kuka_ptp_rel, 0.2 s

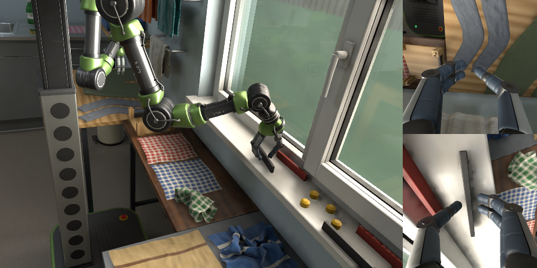R joints 32 15 101 12 -77 163, 538 -477 226, -1 0 -100, -97 23 1, 28, tips 0 -24 145, 12 22 147, -12 22 146. L joints 53 -20 140 -23 -87 -149, 217 469 243, 0 0 -100, 0 100 0, 16, tips 0 18 146, 12 -15 146, -12 -15 146. Torso joints 729. Base. Camera -142 -1237 822, 42 77 -48, 90 -42 10

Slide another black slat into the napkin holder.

R: GRIP(18.7)
R: SET_thumb({thumb_x 0.0, thumb_y 1.0, thumb_z 0.0})
R: SET_index({index_x 0.0, index_y -1.6, index_z 0.0})
R: SET_middle({middle_x 0.0, middle_y -1.0, middle_z 0.0})
L: GRIP(15.7)
